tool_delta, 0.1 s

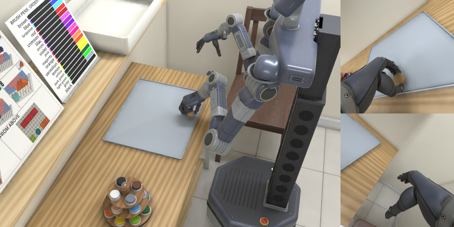R 211 1239 1747, 0 100 0, -95 0 31, 96, tips 15 -12 123, 21 106 124, 4 106 125, -13 107 122, -28 104 102. L 100 1319 1371, 0 100 0, 100 0 -5, 31, tips 15 -23 124, 23 -69 126, 6 -69 126, -10 -40 62, -21 -40 56. Base. Camera 1357, 0 70 72, 100 0 0

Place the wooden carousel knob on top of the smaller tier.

R500500500 L492497473500500491485t500487497i499507499m499507498r500500497l500500498 B500500500
